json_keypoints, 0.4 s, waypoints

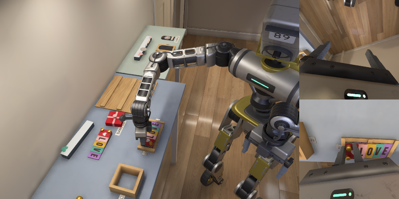R 502 -269 48, 0 0 -100, -65 -76 0, 23. L 357 187 268, 0 0 -100, 0 100 0, 110. Base. Camera 873 313 952, -43 -59 -68, -78 63 -5
{"right": {"points": [502.3, -269.4, 168.3, 516.4, -252.9, 48.3, 488.6, -285.8, 48.3]}, "left": {"points": [357.5, 186.9, 388.2, 357.5, 251.9, 268.1, 357.5, 121.9, 268.2]}, "base": [0.0, 0.0, 0.000]}

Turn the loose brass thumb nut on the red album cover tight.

{"right": {"points": [502.7, -269.4, 168.6, 497.2, -248.5, 48.6, 508.1, -290.2, 48.6]}, "left": {"points": [357.7, 186.9, 388.4, 357.7, 251.8, 268.4, 357.7, 121.8, 268.4]}, "base": [-0.5, 0.0, 0.001]}
